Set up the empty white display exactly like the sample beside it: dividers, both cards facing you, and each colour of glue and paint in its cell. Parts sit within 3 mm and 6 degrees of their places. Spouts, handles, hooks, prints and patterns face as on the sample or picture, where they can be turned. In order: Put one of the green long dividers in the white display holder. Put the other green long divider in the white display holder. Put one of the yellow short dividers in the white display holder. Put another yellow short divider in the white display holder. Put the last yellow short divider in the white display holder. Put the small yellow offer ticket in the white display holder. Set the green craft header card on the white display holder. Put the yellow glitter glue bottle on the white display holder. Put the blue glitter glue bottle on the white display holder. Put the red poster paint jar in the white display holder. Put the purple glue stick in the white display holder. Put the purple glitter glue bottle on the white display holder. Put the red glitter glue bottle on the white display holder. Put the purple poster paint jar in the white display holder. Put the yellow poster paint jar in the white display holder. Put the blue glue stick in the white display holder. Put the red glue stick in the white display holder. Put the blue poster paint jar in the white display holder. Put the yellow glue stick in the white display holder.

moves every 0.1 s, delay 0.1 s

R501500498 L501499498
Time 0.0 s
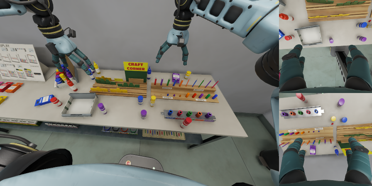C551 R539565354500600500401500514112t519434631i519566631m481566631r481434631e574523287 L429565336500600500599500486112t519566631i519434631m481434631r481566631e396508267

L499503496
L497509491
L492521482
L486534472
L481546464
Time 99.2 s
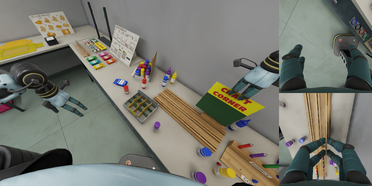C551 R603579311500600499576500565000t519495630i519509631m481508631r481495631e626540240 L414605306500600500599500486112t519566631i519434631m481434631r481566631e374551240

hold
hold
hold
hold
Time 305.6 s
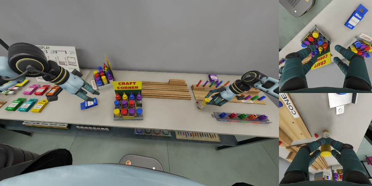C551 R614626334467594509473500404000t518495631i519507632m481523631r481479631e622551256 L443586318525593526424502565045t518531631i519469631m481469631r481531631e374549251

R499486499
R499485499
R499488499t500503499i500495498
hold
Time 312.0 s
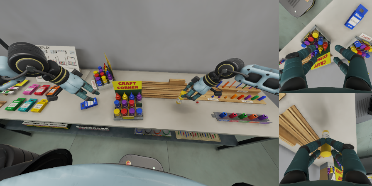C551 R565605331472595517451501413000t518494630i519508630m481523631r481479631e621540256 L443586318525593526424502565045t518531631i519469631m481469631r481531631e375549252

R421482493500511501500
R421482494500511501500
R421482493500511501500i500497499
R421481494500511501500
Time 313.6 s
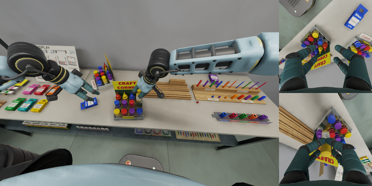C551 R503595326477594525427500432000t518494630i519508630m481523631r481479631e583522284 L443586318525593526424502565045t518531631i519469631m481469631r481531631e375549251

R501500499
R502500499
hold
R502500499
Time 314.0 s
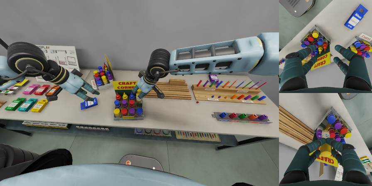C551 R503595326477594525427500432000t518494630i519508630m481523631r481479631e583522284 L443586318525593526424502565045t518531631i519469631m481469631r481531631e375549251

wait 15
Ri500496499
hold
hold
hold
hold
hold
hold
hold
hold
hold
hold
R501506500
R501515501500501500500
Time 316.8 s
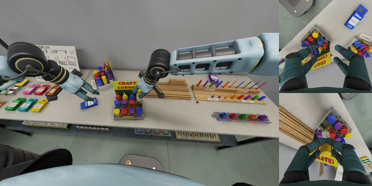C551 R503595326477594525427500432000t518494630i519507631m481523631r481479631e584522284 L443586318525593526424502565045t518531631i519469631m481469631r481531631e375549251

R501528501
R501539500
R501546499
R501549499i500497498
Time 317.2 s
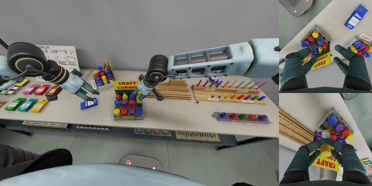C551 R503602327477594525427500432000t518494630i519507631m481523631r481479631e583525285 L443586318525593526424502565045t518531631i519469631m481469631r481531631e375549252

R501549498
R501548498
R501540498e491515508
R501530498e492511506
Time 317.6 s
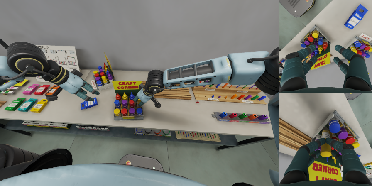C551 R503617327478594525427500432000t518494630i519508630m481523631r481479631e580531289 L443586318525593526424502565045t518531631i519469631m481469631r481531631e375549251

R501519498501500501500e494507504
R501511499e499506502
hold
hold
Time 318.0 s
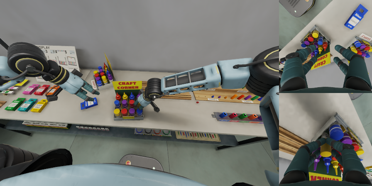C551 R503625327477594525427500432000t518494630i519508630m481523631r481479631e578534290 L443586318525593526424502565045t518531631i519469631m481469631r481531631e375549251

hold
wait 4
Rt500499500i500499499m500497499r500503499
R501499499t500488502i500510501m500501500r500498500
Rt500477501i500521501m500506500r500492500
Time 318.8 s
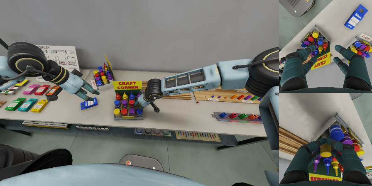C551 R503625327477594526427500432000t518493630i519508630m481523631r481479631e578535290 L443586318525593526424502565045t518531631i519469631m481469631r481531631e375549252

Rt500476500i500523501m500508500r500491500
hold
Rt500494500
Rt500499500i500503500
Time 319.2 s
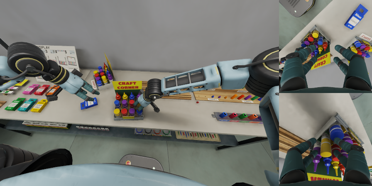C551 R503625327477594526427500432045t518469631i519530631m481530631r481470631e578535290 L443586318525593526424502565045t518531631i519469631m481469631r481531631e375549251

hold
R500498499
R500492498
R503483497t500501500i500499500
R516474492
R531469486
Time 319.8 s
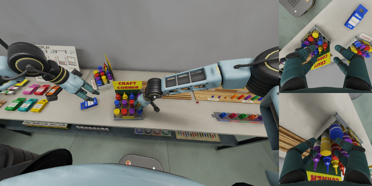C551 R503624327477594526427500432047t518469631i519532631m481531631r481470631e579534290 L443586318525593526424502565045t518531631i519469631m481469631r481531631e375549251

R549471480 L501499498
R561477475e555483464
R568484471e560488456
R570487470e561496450
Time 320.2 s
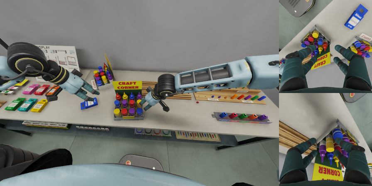C551 R515615322477594526426501432045t518469631i519531631m481531631r481470631e591528283 L443586318525593526424502565045t518531631i519469631m481469631r481531631e375549251

R571489469e567513442
R571490469e569529433
R572491468e564542425
R573491468e555545416
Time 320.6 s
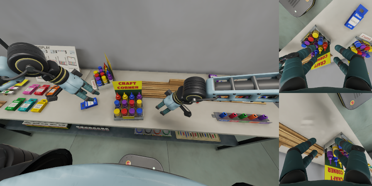C551 R536611314476594526427500432045t518469631i519531631m481531631r481470631e611530267 L443586318525593526424502565045t518531631i519469631m481469631r481531631e375549251

R572491468e543547411
R572491468
R568492469
R564492472
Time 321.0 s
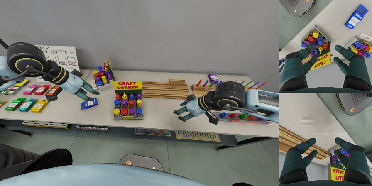C551 R557608305476593526427500432045t518469631i519531631m481531631r481470631e626544241 L443586318525593526424502565045t518531631i519469631m481469631r481531631e375549251

R550494477
R537496483
R523498489
R514499493
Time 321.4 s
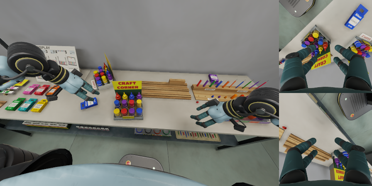C551 R574606299476593526427500432045t518469631i519531631m481531631r481470631e628555220 L443585318525593526424502565045t518531631i519469631m481469631r481531631e374549252

R507499496
hold
hold
hold
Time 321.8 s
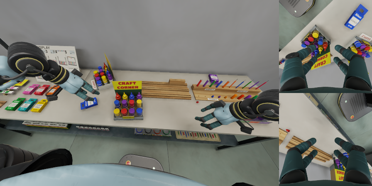C551 R577606297477594526427500432045t518469631i519531631m481531631r481470631e627556216 L443586318525593526424502565045t518531631i519469631m481469631r481531631e375549252

hold
hold
hold
R499499499
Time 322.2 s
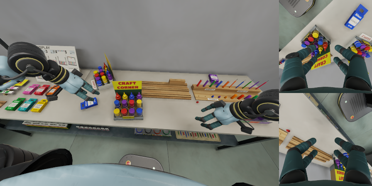C551 R577606297477594526427500432045t518469631i519531631m481531631r481470631e627556216 L443586318525593526424502565045t518531631i519469631m481469631r481531631e375549252

hold
hold
hold
hold
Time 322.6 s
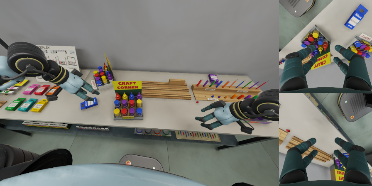C551 R577606297477594526427500432045t518469631i519531631m481531631r481470631e627556216 L443586318525593526424502565045t518531631i519469631m481469631r481531631e375549252

done
